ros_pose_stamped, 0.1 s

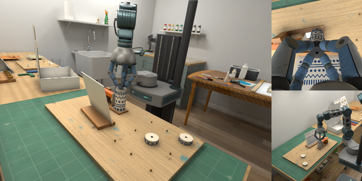R 429 140 158, 0 -1 -100, 83 56 0, 25, tips 0 -21 157, 22 0 157, 0 23 157, -22 0 157. Base. Camera 888 626 374, -71 -61 -34, -68 73 10
pose: {position: {x: 0.4285, y: 0.1401, z: 0.1577}, orientation: {x: 0.471, y: 0.882, z: -0.003, w: 0.001}}
gripper: {position: 0.0246}
thumb: {thumb_x: 0.0000, thumb_y: -0.0208, thumb_z: 0.1573}
index: {index_x: 0.0217, index_y: 0.0000, index_z: 0.1570}
middle: {middle_x: 0.0000, middle_y: 0.0228, middle_z: 0.1566}
ring: {ring_x: -0.0221, ring_y: 0.0000, ring_z: 0.1569}
base: {forward: 0.0000, left: 0.0000, turn_left: 0.000}

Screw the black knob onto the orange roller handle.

pose: {position: {x: 0.4286, y: 0.1401, z: 0.1568}, orientation: {x: 0.674, y: 0.739, z: -0.003, w: 0.001}}
gripper: {position: 0.0096}
thumb: {thumb_x: 0.0000, thumb_y: -0.0126, thumb_z: 0.1540}
index: {index_x: 0.0087, index_y: 0.0010, index_z: 0.1510}
middle: {middle_x: 0.0000, middle_y: 0.0082, middle_z: 0.1498}
ring: {ring_x: -0.0098, ring_y: 0.0010, ring_z: 0.1518}
